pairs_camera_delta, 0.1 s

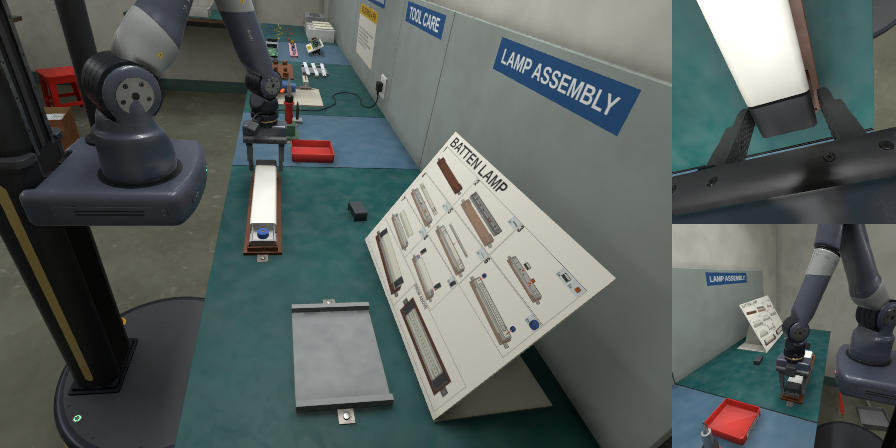R -192 -160 1054, -8 82 57, -99 1 -15, 68. Base. Camera 527, 9 -82 -57

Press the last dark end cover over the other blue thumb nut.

position x=+3 y=-16 z=-13 rotation rx=+0.0 ry=-0.4 rz=-0.3 | base forward=+0 left=+0 turn_left=+0.0
